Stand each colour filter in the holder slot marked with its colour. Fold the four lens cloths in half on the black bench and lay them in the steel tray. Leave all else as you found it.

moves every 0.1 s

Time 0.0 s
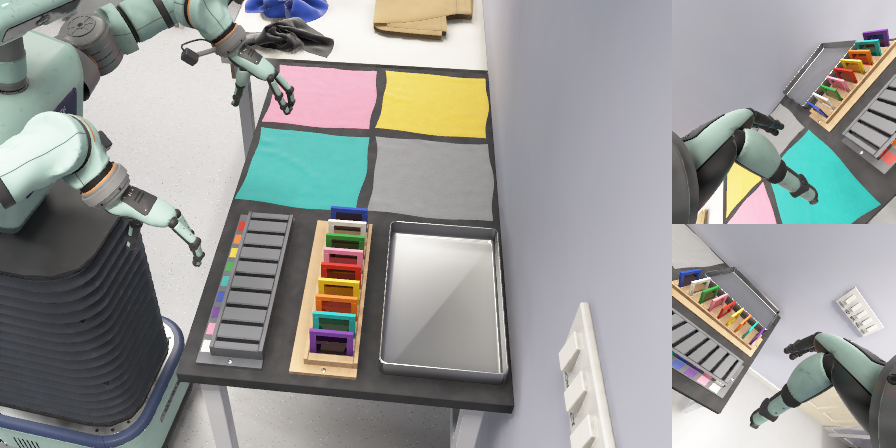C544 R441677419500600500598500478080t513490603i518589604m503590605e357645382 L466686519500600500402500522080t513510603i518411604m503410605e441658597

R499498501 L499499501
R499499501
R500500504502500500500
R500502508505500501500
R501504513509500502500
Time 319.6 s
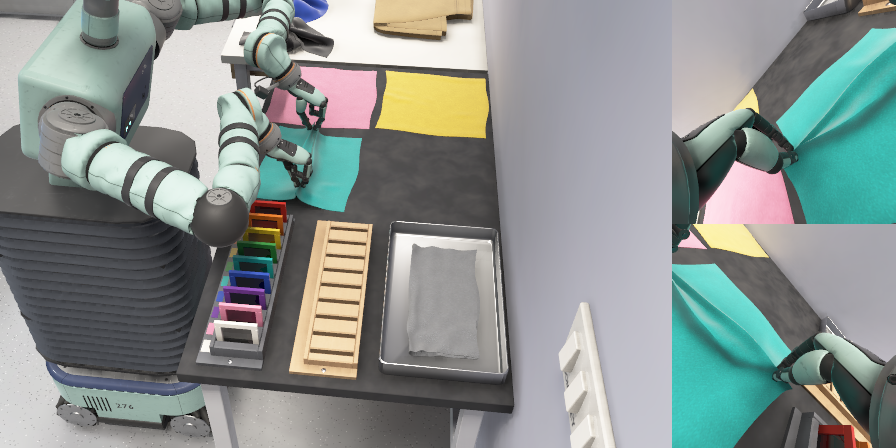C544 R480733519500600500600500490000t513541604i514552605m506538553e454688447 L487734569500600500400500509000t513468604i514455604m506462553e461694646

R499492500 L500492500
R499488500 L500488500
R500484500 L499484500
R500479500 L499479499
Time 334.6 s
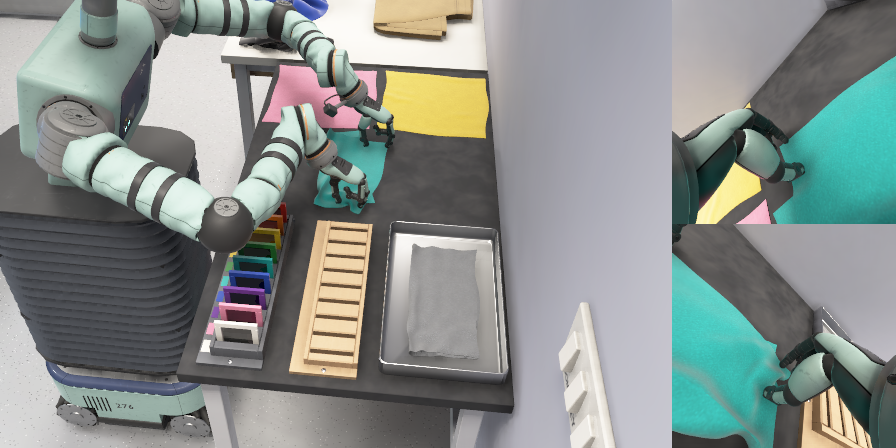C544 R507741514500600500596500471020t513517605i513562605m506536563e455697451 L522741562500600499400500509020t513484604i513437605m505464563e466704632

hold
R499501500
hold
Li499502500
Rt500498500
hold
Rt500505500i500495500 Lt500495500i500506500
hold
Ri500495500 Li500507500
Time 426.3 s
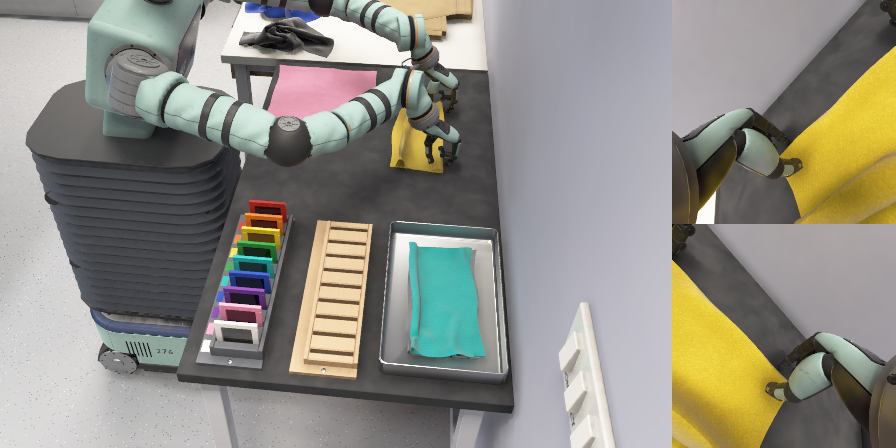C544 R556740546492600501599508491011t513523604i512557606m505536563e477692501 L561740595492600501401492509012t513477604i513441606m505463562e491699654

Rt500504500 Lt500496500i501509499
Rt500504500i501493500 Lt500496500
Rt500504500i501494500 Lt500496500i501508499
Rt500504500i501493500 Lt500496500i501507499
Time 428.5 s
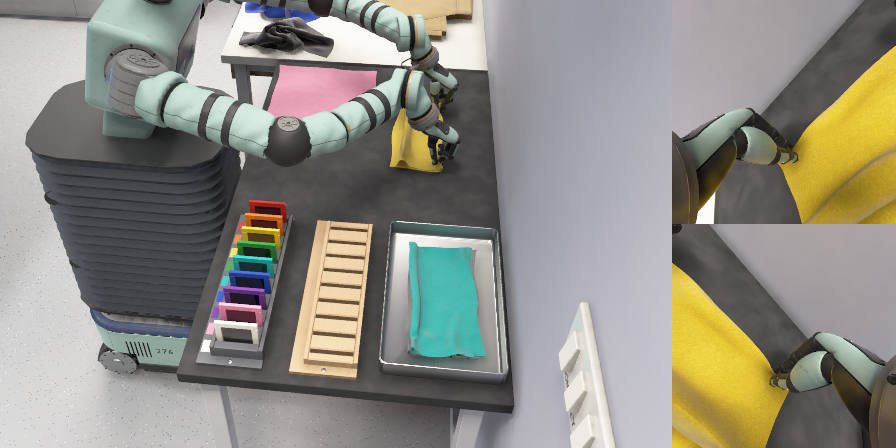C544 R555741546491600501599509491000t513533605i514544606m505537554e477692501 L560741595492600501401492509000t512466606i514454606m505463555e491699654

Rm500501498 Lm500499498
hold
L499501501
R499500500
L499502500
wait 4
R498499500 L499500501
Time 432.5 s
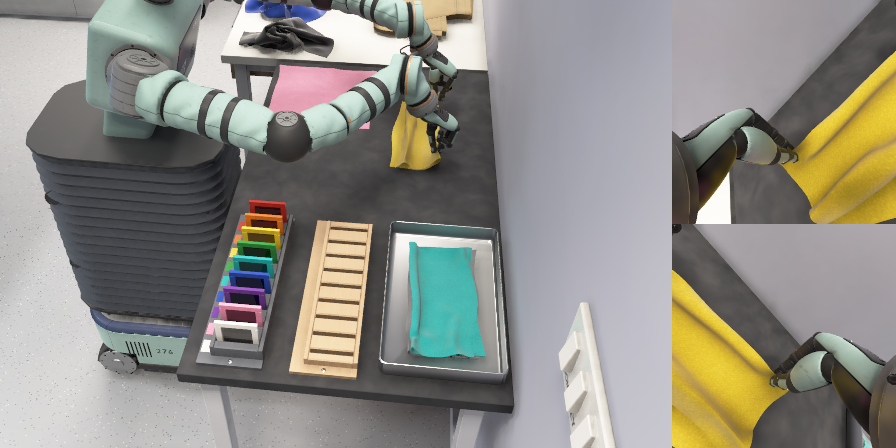C544 R554732546491600501599509491000t513533605i514544606m505538553e477688499 L559733596492600501401492509000t512466606i514455606m505462553e492695655

R497490501500500498500 L496490500500500498500
R496486501500500498500 L495486500500500498500
R495482500500500497500 L494482500500500498500
R494478500499500496500 L494479501499500497500
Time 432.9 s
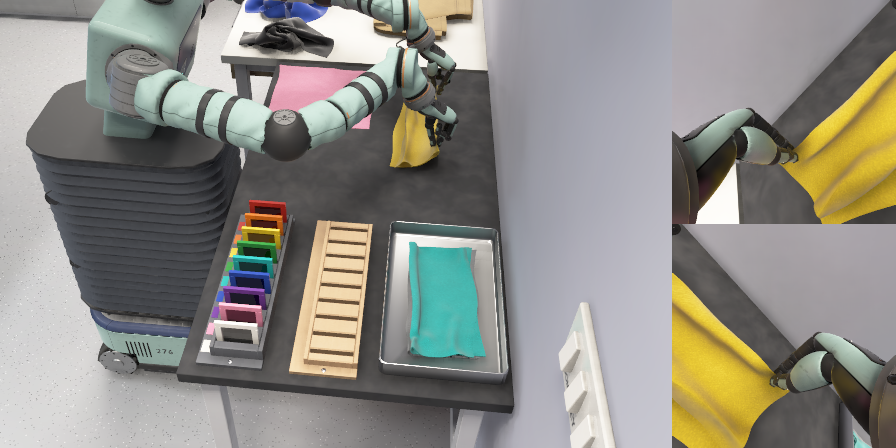C544 R553727546495600501599506491000t513533605i514544606m505538553e476686497 L557727596495600501401495509000t512466606i514455606m505462553e492693657

R495477500499500496500 L494477500499500496500
R496477500500500496500 L495477500500500496500
R497477500500500496500 L497477499500500496500
R499477498499500496500 L498476498500500496500
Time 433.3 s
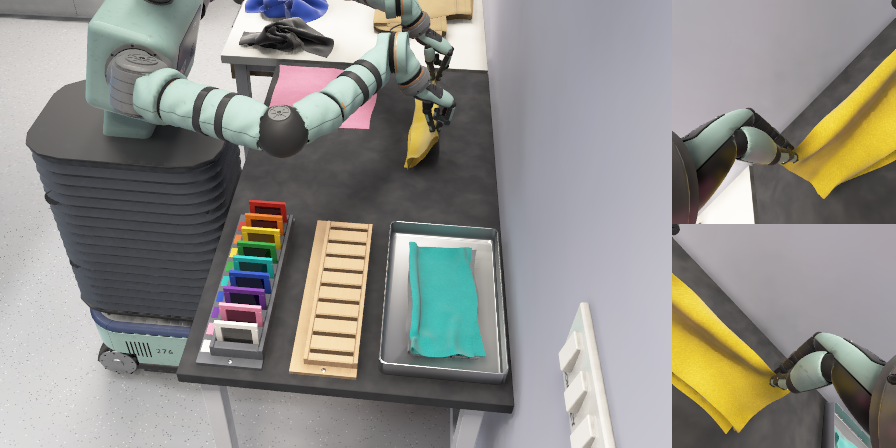C544 R552717546501600500600499491000t513533605i514544606m505538553e475682495 L556718595501600500400501509000t512467606i514455606m505462553e492690659

R500477498499500496500 L499477498500500496500
R500477498500500496500 L500477497499500496500
R502477497500500495500 L501477497499500495500
R503479496499500495500 L503478497500500495500
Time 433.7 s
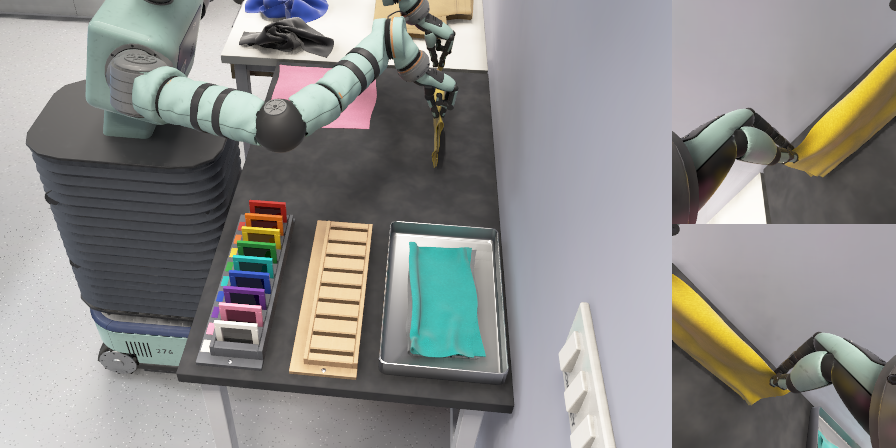C544 R553708545508600500599492491000t513533605i514544606m505538553e475678493 L557708594508600499401508509000t512467606i514455606m505462553e493686659

R504479495499500495500 L505479495500500495500
R506480493500500495500 L506480493499500495500
R507482491500500495500 L507481491499500495500
R509484489499500496500 L509484489500500496500
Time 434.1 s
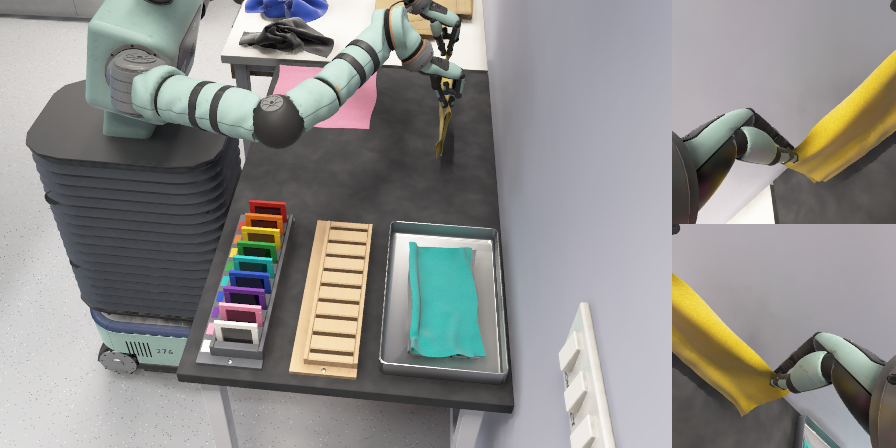C544 R556700542515599499598485491000t513533605i514544606m505538553e474675493 L561700591515599499402515509000t512467606i514455606m505462553e493682655

R510486488499500496500 L511486488500500496500
R511487487500501495500 L511488487499500495500
R511488487500501495500 L511489487499501495500
R511489487499500496500 L511490488500501495500
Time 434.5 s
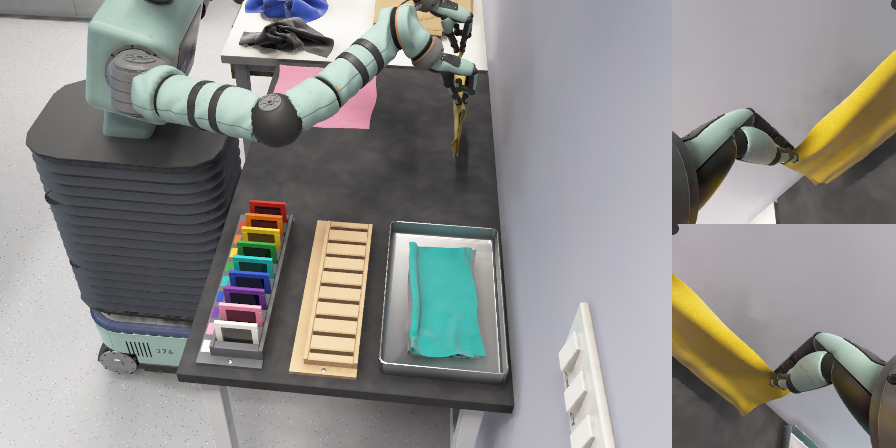C544 R562695536521598498597479491000t513533605i514544606m505538553e474674492 L566695585521598498403521509000t512467606i514455606m505462553e494679648

R509491489499500496500 L510490489500500496500
R507492492 L507492492499500497500
R504494495500500498500 L504494495
R502496498500500498500 L502496497500500498500
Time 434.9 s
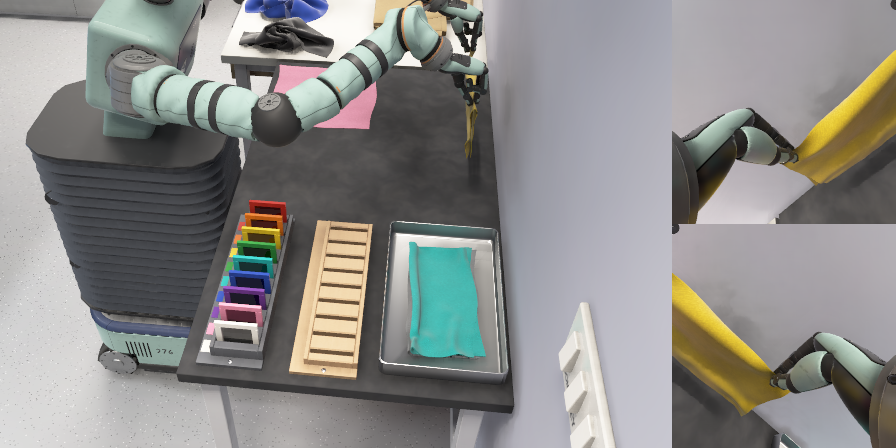C544 R566692532525597498596475491000t513533605i514544606m505538553e474674492 L571692581524597498404525509000t512467606i514455606m505462553e494677642

hold
hold
hold
hold
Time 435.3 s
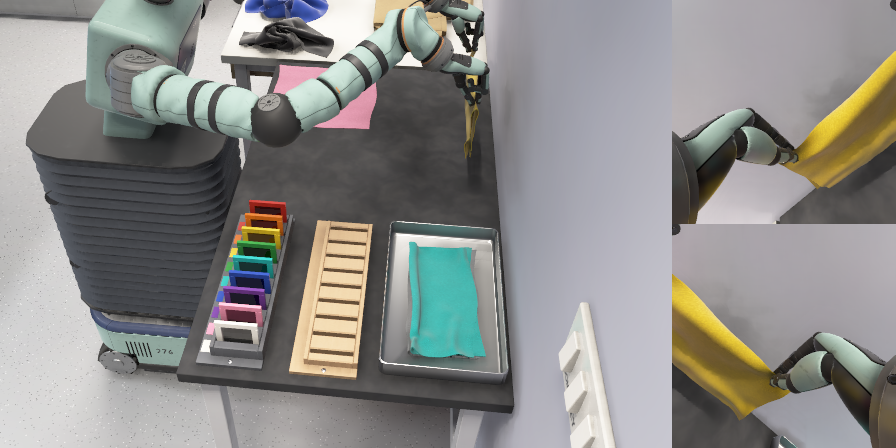C544 R566692532526597498596474491000t513533605i514544606m505538553e474674492 L571692581526597498404526509000t512467606i514455606m505462553e494677641

hold
hold
hold
hold
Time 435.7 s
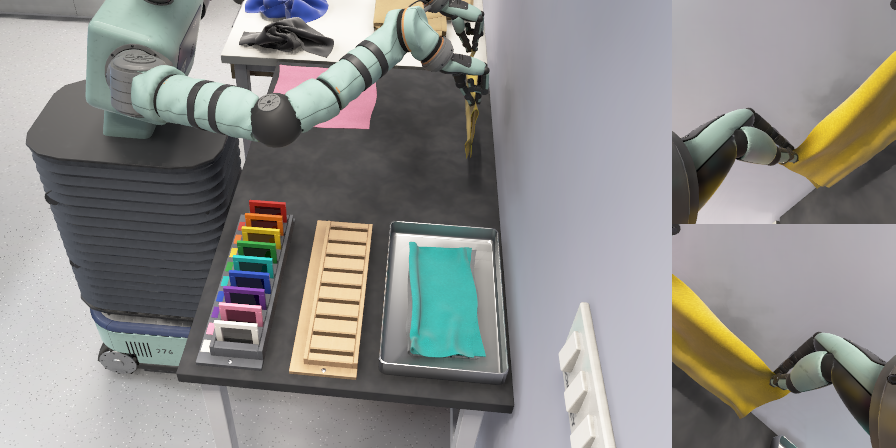C544 R566692532526597498596474491000t513533605i514544606m505538553e474674492 L571692581526597498404526509000t512467606i514455606m505462553e494677641

hold
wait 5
B500496500
B500488500
B500479500
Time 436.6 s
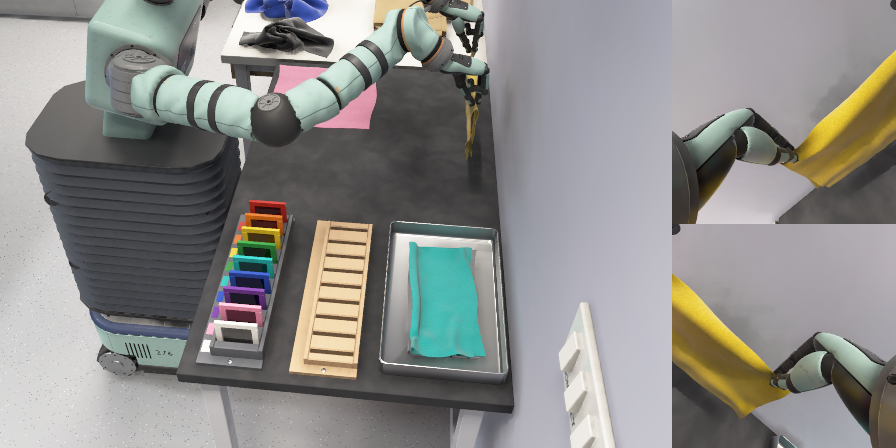C544 R566691531526597497596474491000t513533605i514544606m505538553e473674490 L571692579526597498404526509000t512467606i514455606m505462553e494677639

B500470500
B500462500
B501454501
B501448501
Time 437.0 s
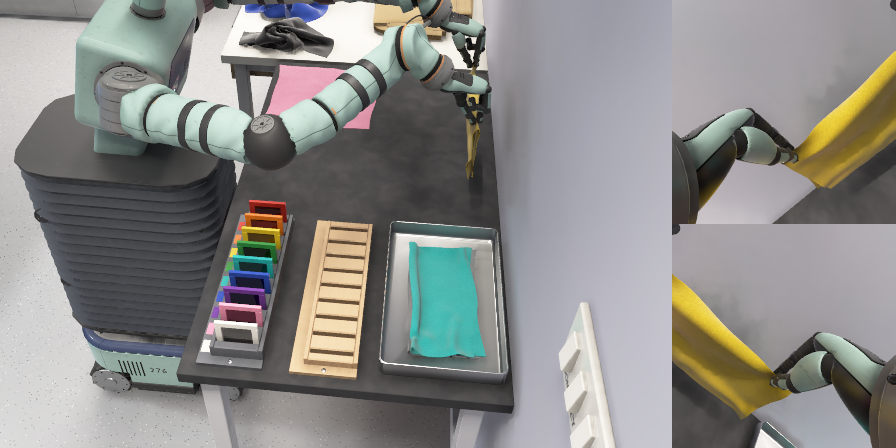C544 R565691514526597498596474491000t513533605i514544606m505538553e472674473 L569692563526597498404526509000t512467606i514455606m505462553e492677623

B500443500
B500438500
B501434501
B501433501
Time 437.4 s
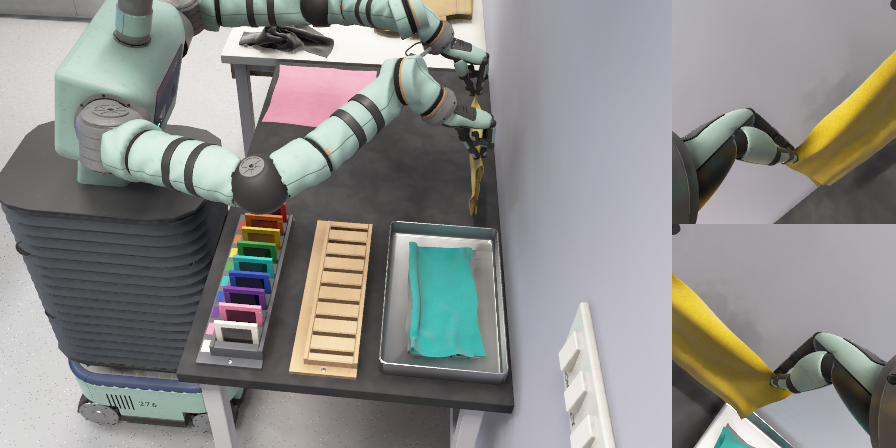C544 R562691487526597498596474491000t513533605i514544606m505538553e470674447 L567692536526597498404526509000t512467606i514455606m505462553e490677596

B500432500
B500432500
B501435501
B501438501
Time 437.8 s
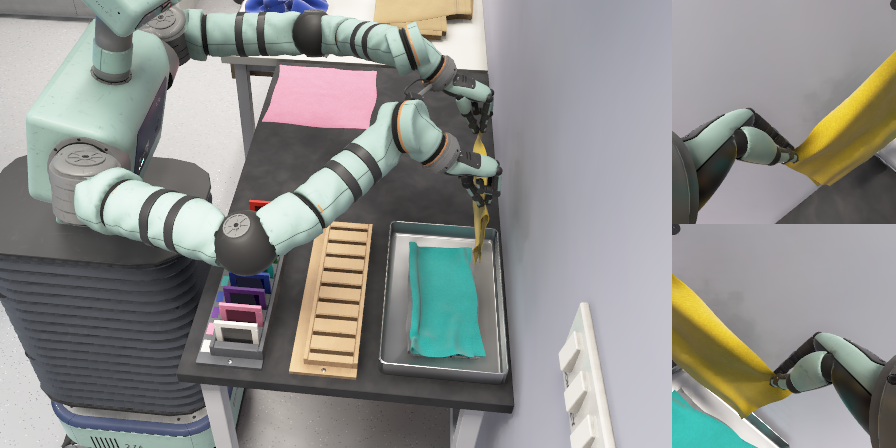C544 R560692457526597498596474491000t513533605i514544606m505538553e468674417 L565692506526597498404526509000t512467606i514455606m505462553e487677567

B500442500
B500448500
B501454501
B501461501
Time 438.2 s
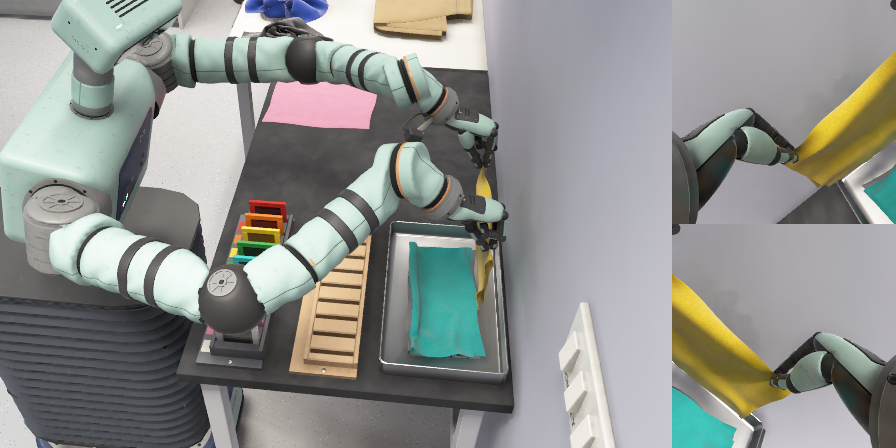C544 R558692433526597498596474491000t513533605i514544606m505538553e466674394 L563691482526597498404526509000t512467606i514455606m505462553e485677543

B500470500
B500478500
B500487500
hold
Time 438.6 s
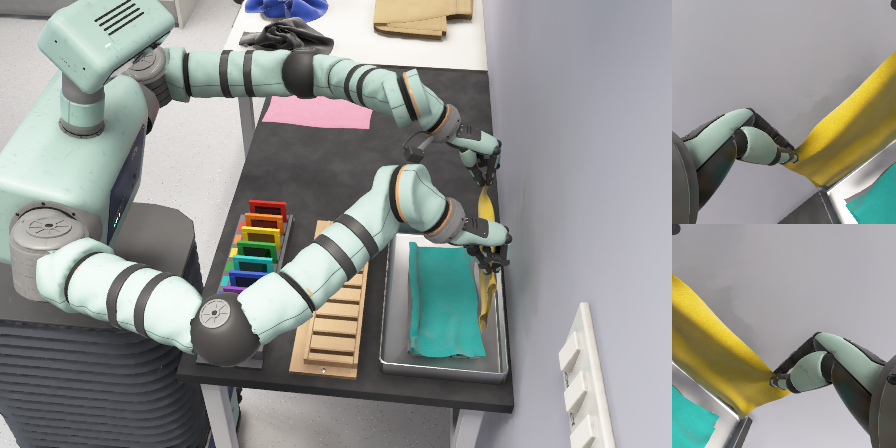C544 R557692423526597498596474491000t513533605i514544606m505538553e465674384 L562692472526597499404526509000t512467606i514455606m505462553e485677533

hold
B500500500
hold
hold
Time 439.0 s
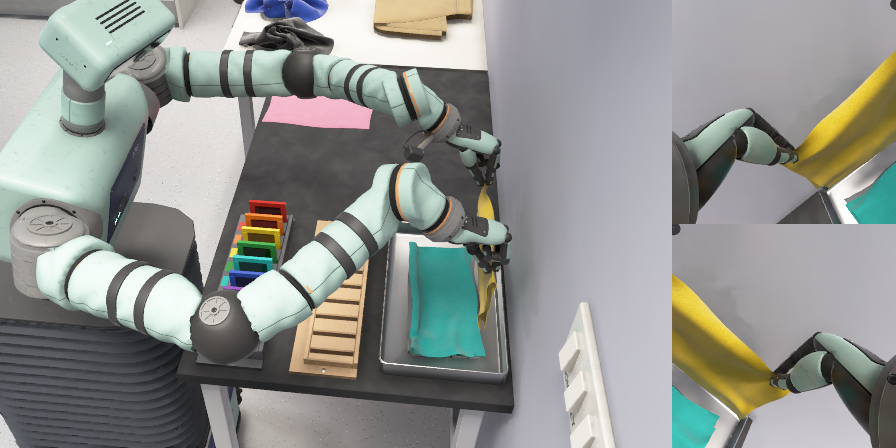C544 R557692424526597498596474491000t513533605i514544606m505538553e465674383 L562692473526597498404526509000t512467606i514455606m505462553e485677533

hold
hold
hold
hold
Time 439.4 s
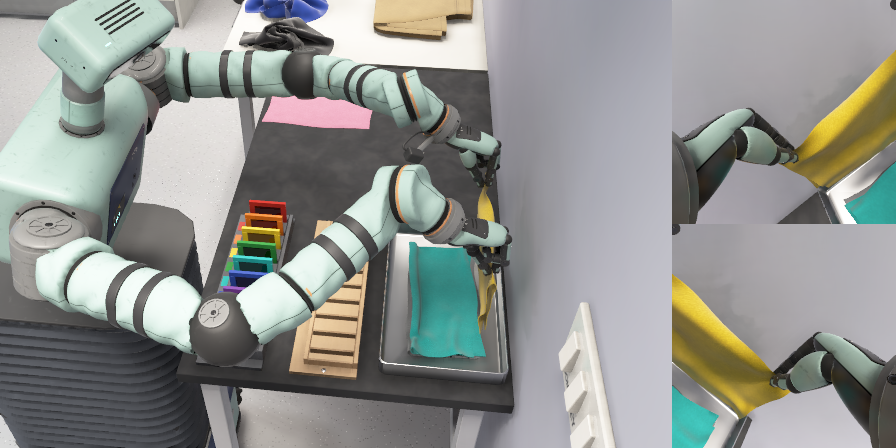C544 R557692423526597498596474491000t513533605i514544606m505538553e465674383 L562692472526597498404526509000t512467606i514455606m505462553e485677533

hold
hold
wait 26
R499500501 L499500501
R499501501 L499502502
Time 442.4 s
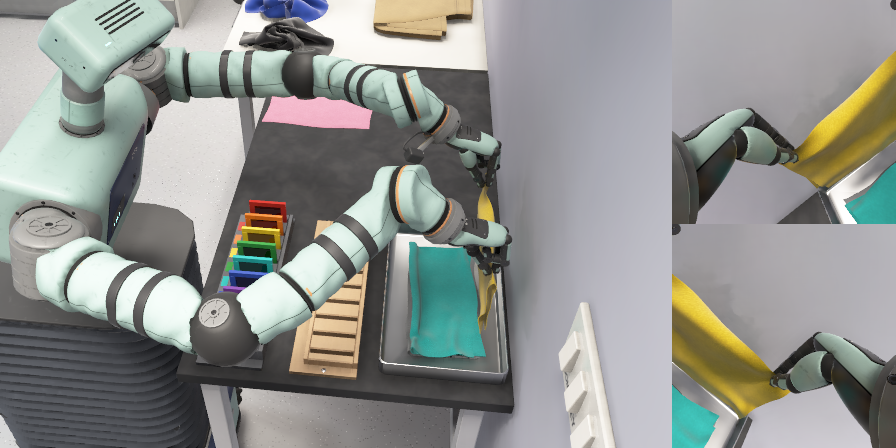C544 R558692424526597498596474491000t513533605i514544606m505538553e465674383 L562692472526597498404526509000t512467606i514455606m505462553e484677533

R500504501 L499504502
R501508502 L500507502
R502511503 L501511503
R502513503 L502514503
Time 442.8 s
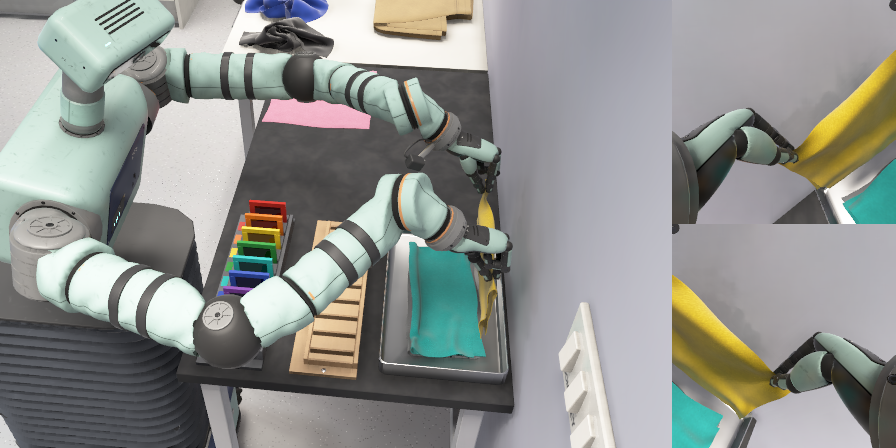C544 R559697424526597498596474491000t513533605i514544606m505538553e466676384 L563697473526597498404526509000t512467606i514455606m505462553e485679534

R502514503 L502515503
R501515503499499500500 L501515503499499500500
R500515502 L499515503
R499515502500500501500 L498515502
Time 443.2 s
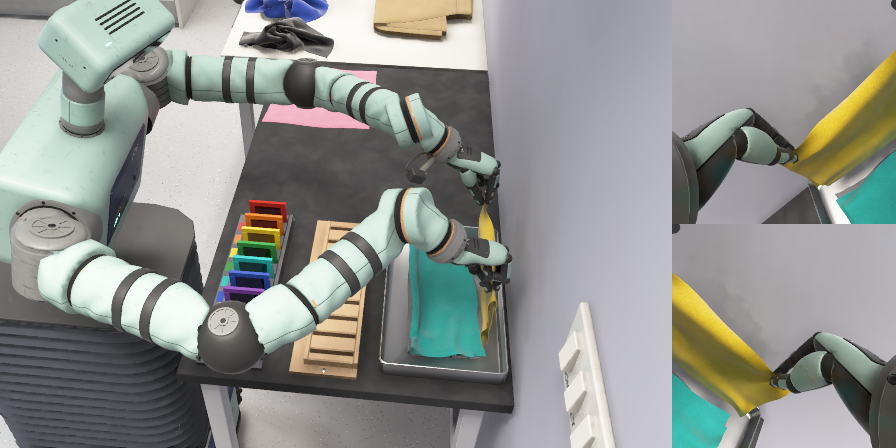C544 R560704425525597497596475492000t513533605i514544606m505538553e466680384 L564704474526597498404526508000t512467606i514455606m505462553e485684535

R496515501 L496514502500500501500
R493514501500500501500 L493514502500500502500
R490512501500500502500 L490512501500500502500
R488511501501500503500 L488511501500500503500
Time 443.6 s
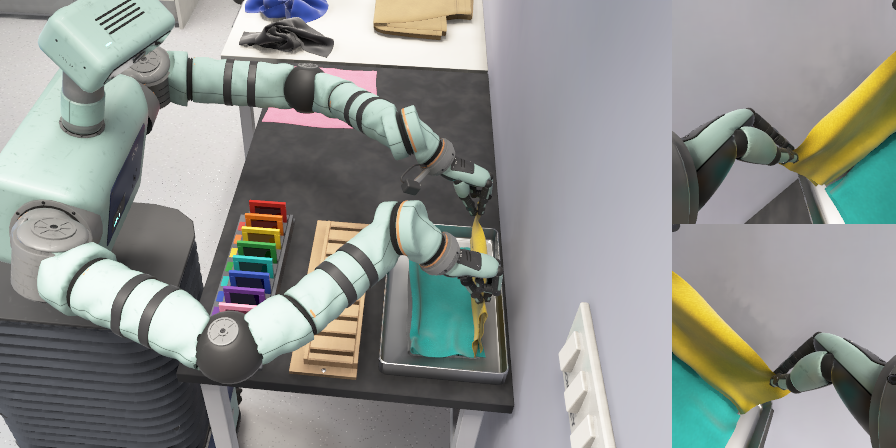C544 R557711425523597497597477492000t513533605i514544606m505538553e465683383 L561711475523597498403523508000t512467606i514455606m505462553e484688537

R487509502501500503500 L487510501500500503500
R487509502500500503500 L486509502500500503500
R486510501500500503500 L486509502500500503500
R486509501500500503500 L487509502501500503500
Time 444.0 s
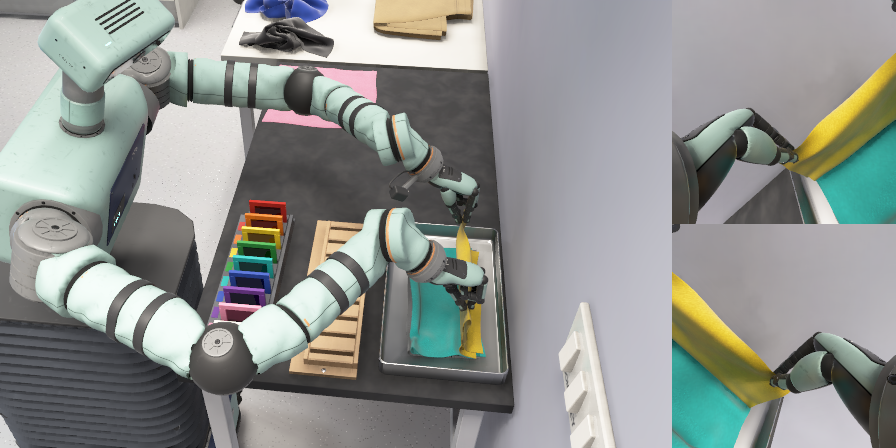C544 R551716426519598498598481492000t513533605i514544606m505538553e463685380 L555716475519598498402519508000t512467606i514455606m505462553e484691540

R487509501500500503500 L487510502501500503500
R487510502500500503500 L486510501500500503500e499504505
R486509502500500503500 L486509502500500503500
R486509501501500503500 L486509502500500503500
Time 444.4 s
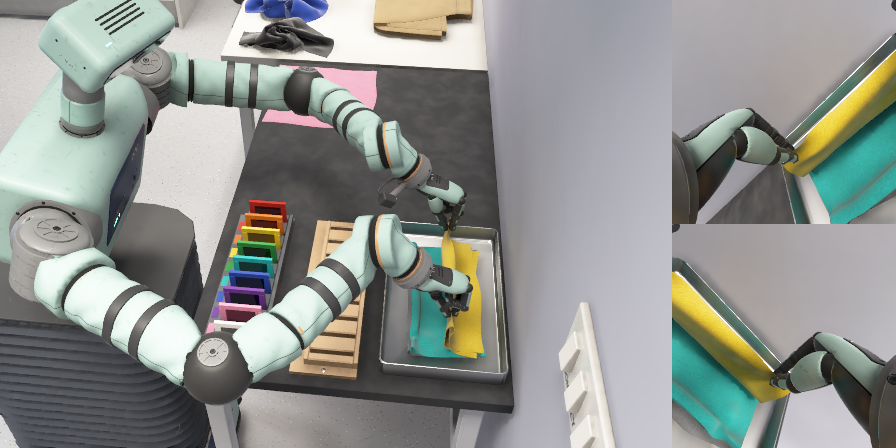C544 R546721426514599498599485492000t513533605i514544606m505538553e462687378 L550721475515599498401515508000t512467606i514455606m505462553e483693542

R487510502501500503500 L486510502500500503500
R487509502500500503500e498501498 L487510501500500503500
R486509501500500503500 L487509501500500504500
R486509501500500503500 L487509502501500503500
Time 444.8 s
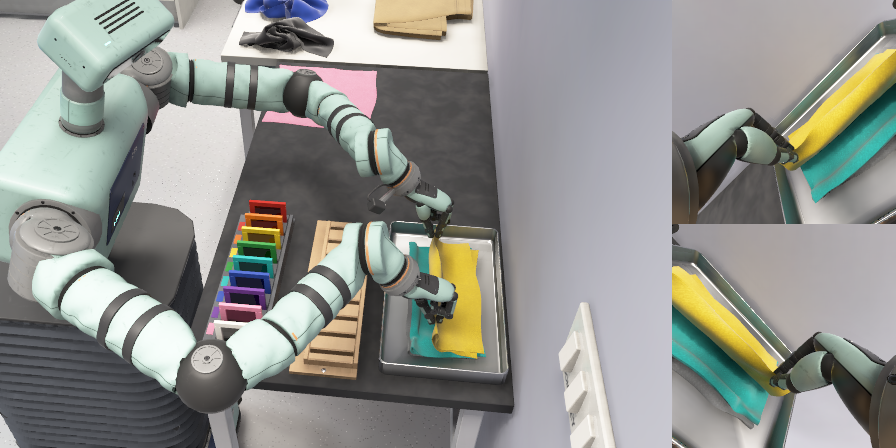C544 R540726427510599499599490492000t513533605i514544606m505538553e460688375 L544726476510599499401510508000t512467606i514455606m505462553e482696545

R487510502500500503500 L486509502501501503500
R487510502500500503500 L487510502500500503500
R487509502500500503500 L487510501500500503500
R487509501500500503500 L487509501500500503500
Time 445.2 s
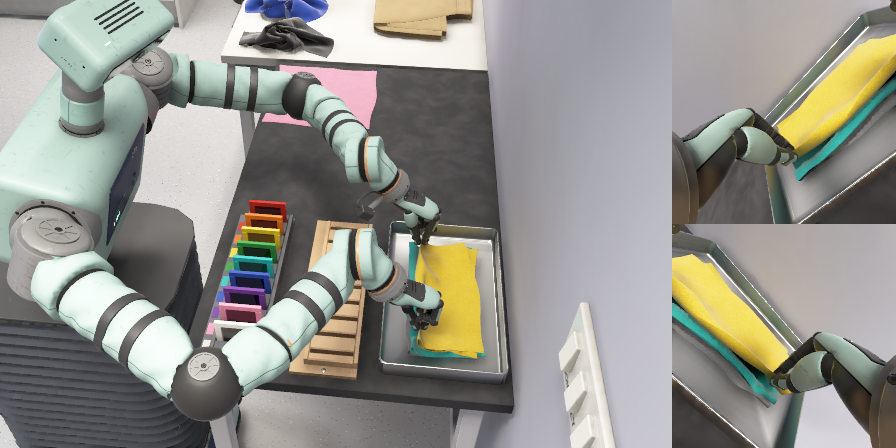C544 R534731427506600499599494492000t513533605i514544606m505538553e459690373 L538731476506600499401506508000t512467606i514455606m505462553e482699547

R488507501500500503500 L488507502
R491505501 L491505502500500501500
R494503501 L494503501500500501500
R496501501 L496502500
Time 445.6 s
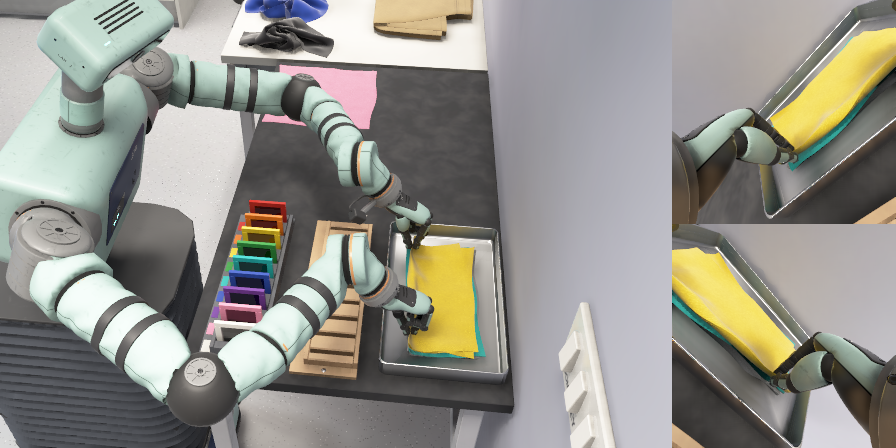C544 R531734427504600499600496492000t513533605i514544606m505538553e457691372 L535734477504600499400504508000t512467606i514455606m505462553e481701548

L497500500500500501500
R498499501
hold
L499498501
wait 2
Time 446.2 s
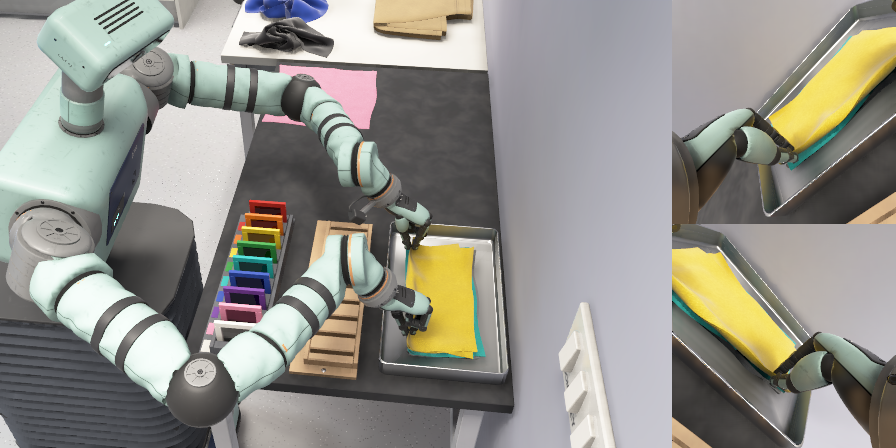C544 R531734427504600499600496492000t513533605i514544606m505538553e457691372 L535734477503600499400503508000t512467606i514455606m505462553e481701548

R499497500
Rt501507497i501494497m500500502 L499497501t501491497i501509497m500500502
Rt500497499i499505500m500500505 L498497501t501503498i500497499m500501506
R498497501t500489500i499512500m500498507 L497497500t500510499i499488500
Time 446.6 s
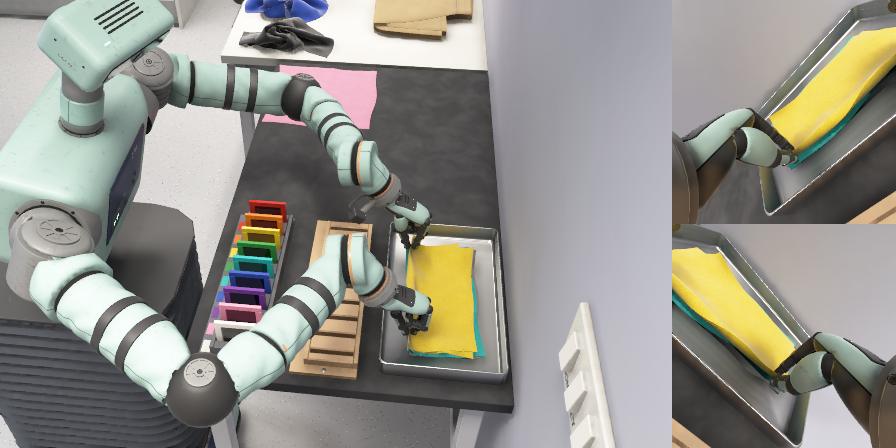C544 R531734427504600499600496492000t512532604i514546605m505537556e457691372 L535734477503600499400503508000t513468605i514455606m505463557e481701548

R497496501t500488500i499513500m500499504 L497497500t500512499i499486500m500500505
R496496501m500500502 L496496501i499489499m500500502
R495495501t500496500i499504500m500500502 L495495501t500505500i499496500m500500502
R494493501i500501500m500500503 L494493501m500500502
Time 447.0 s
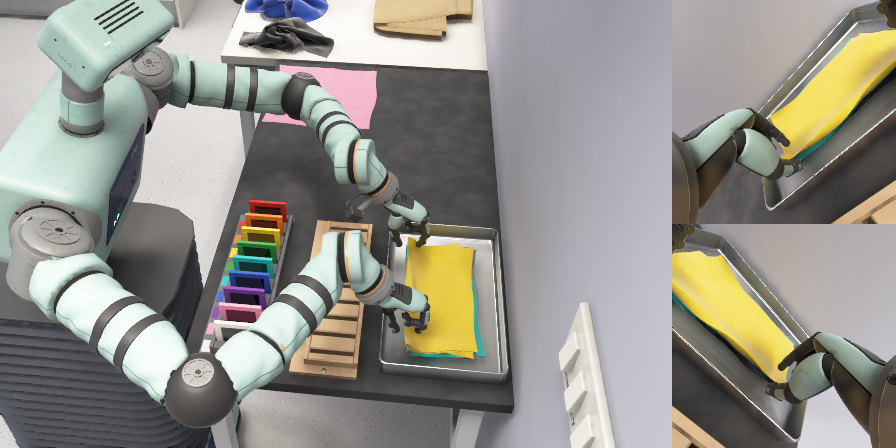C544 R529732428504600499600496492013t512522605i513557606m505536560e457690371 L533733477503600499400503508013t512479605i512442605m505463560e481700548

R495490501m500500502 L495490501
R496488500m500500502 L496488501t500499500i500501500
R496486500 L496486500m500500501
R496485501 L496485500
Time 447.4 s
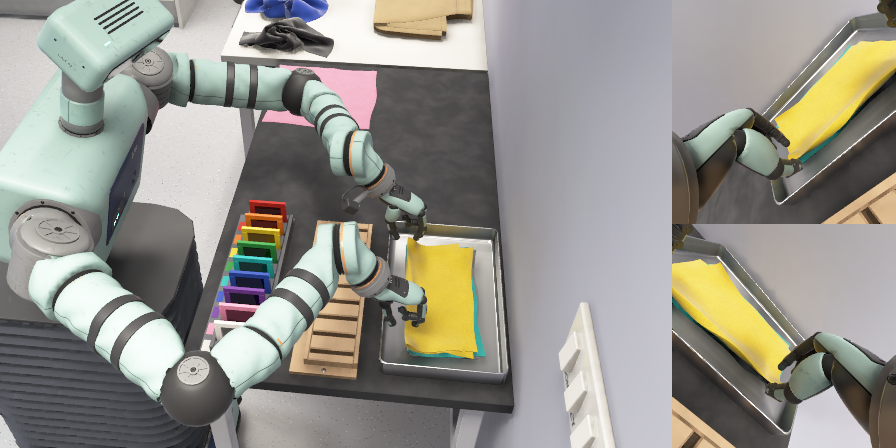C544 R528727428504600499600496492013t512521605i513557606m505536562e456688370 L532728477504600499400504508013t512478605i512443606m505463562e481698549

R497489501 L497490501
L499495501
hold
hold
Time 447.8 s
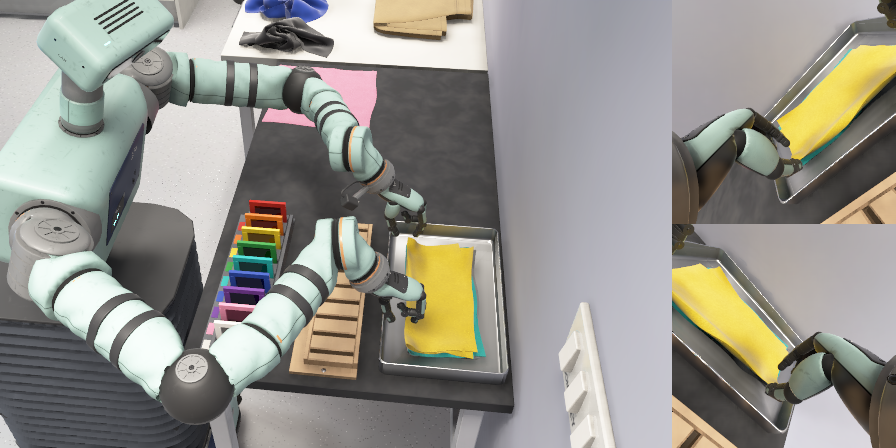C544 R527726428504600499600496492013t512521605i513557606m505536563e456686370 L532726477503600499400503508012t512478605i512443606m505463562e482697549

R499496503t500498500i500502500 L498496503t500502500i500499500
R498494507501500500500t500495500i500505500 L497493507t500506500i500495500
R496491513 L495490514501500500500
R493489519 L493489521
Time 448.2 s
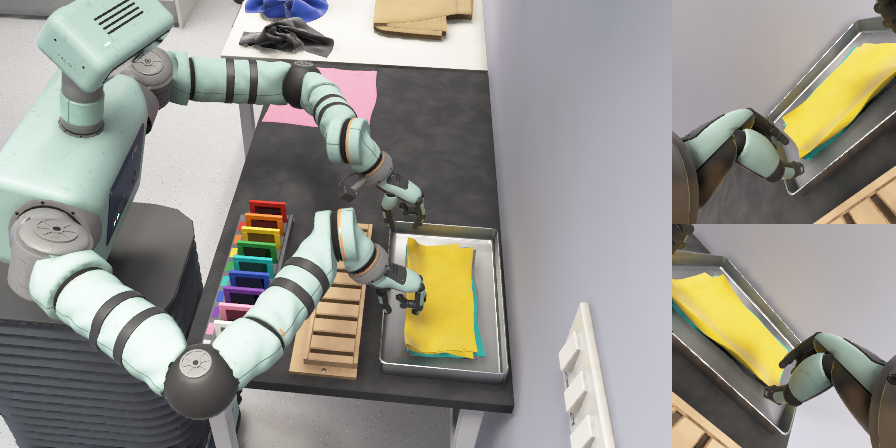C544 R527723432504600500600496492019t512517605i513562606m505536563e458685372 L530723481504600500400504508019t512483605i512438606m505463562e481696552

R491491528500500501500 L491491530
R489494535 L489494538
R487496539500500501500 L488497541500500501500
R487497538 L488498541500500502500
